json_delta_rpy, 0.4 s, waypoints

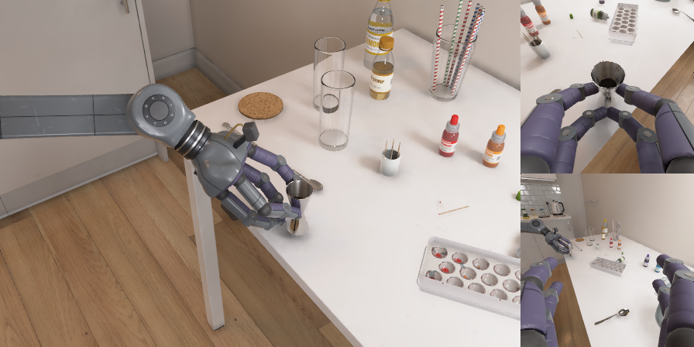R 623 -369 272, 47 85 -23, 88 -48 1, 151, tips 22 -87 176, 22 87 176, -22 87 176, -22 -87 176. L 608 237 57, 54 -55 -64, -72 -70 0, 22, tips 22 20 176, 22 -21 176, -22 -7 175, -22 7 175. Camera 219 -294 725, 40 63 -67, 83 -56 -2

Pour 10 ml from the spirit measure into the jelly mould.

{"right": {"position": {"x": 0.1, "y": 0.0, "z": 0.0}}, "left": {"position": {"x": -1.7, "y": 1.6, "z": -14.0}, "rotation": {"roll": 0.1, "pitch": 0.0, "yaw": -0.1}, "grip": 0.04, "thumb": {"thumb_x": 0.0, "thumb_y": -10.7, "thumb_z": -3.7}, "index": {"index_x": 0.0, "index_y": 15.1, "index_z": -5.7}, "middle": {"middle_x": 0.0, "middle_y": 13.6, "middle_z": -6.0}, "ring": {"ring_x": 0.0, "ring_y": -12.4, "ring_z": -5.9}}}
